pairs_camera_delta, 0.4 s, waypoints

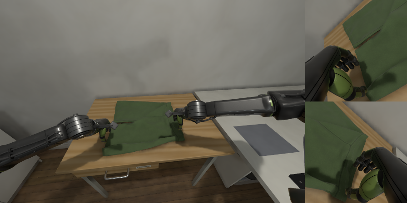R 140 125 602, -1 79 61, -10 -61 78, 49, tips 15 15 124, 21 79 125, 4 79 125, -13 80 122, -27 81 109. L -236 173 548, -1 79 61, 10 60 -79, 50, tips 15 -14 125, 21 -79 125, 4 -79 126, -13 -79 122, -28 -81 109. Base. Head -6 38. Camera 1374, 0 -79 -61

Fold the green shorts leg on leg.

R: position x=+1 y=+34 z=+26 rotation rx=+0.0 ry=+0.0 rz=+0.1 grip=-1 thumb thumb_x=+0 thumb_y=+1 thumb_z=+0 index index_x=+0 index_y=+0 index_z=+0 middle middle_x=+0 middle_y=+0 middle_z=+0 ring ring_x=+1 ring_y=+0 ring_z=+0 little little_x=+0 little_y=-1 little_z=+0 | L: position x=+1 y=+33 z=+25 grip=+1 thumb thumb_x=+0 thumb_y=-1 thumb_z=+0 index index_x=+0 index_y=+1 index_z=+0 middle middle_x=+0 middle_y=+0 middle_z=+0 ring ring_x=+0 ring_y=+0 ring_z=+0 little little_x=+0 little_y=+0 little_z=+0 | base forward=+0 left=+0 turn_left=+0.0
